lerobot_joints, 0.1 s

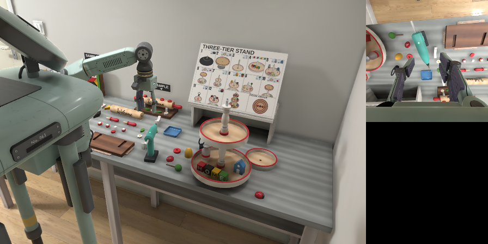R joints -53 109 64 109 62 106 119, 628 -47 243, 0 0 -100, 6 100 0, 58. Torso joints 618. Base. Camera -345 -664 816, 79 36 -49, 42 -91 1
{"j1.pos": -52.8, "j2.pos": 109.2, "j3.pos": 64.0, "j4.pos": 108.6, "j5.pos": 62.3, "j6.pos": 106.4, "j7.pos": 118.9, "grip.pos": 48, "t1.pos": 618.0, "forward.pos": 0.0, "left.pos": 0.0, "turn_left.pos": 0.0}

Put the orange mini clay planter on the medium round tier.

{"j1.pos": -60.2, "j2.pos": 108.1, "j3.pos": 65.6, "j4.pos": 109.0, "j5.pos": 64.0, "j6.pos": 105.5, "j7.pos": 121.6, "grip.pos": 48, "t1.pos": 617.7, "forward.pos": 0.2, "left.pos": 0.2, "turn_left.pos": 0.0}
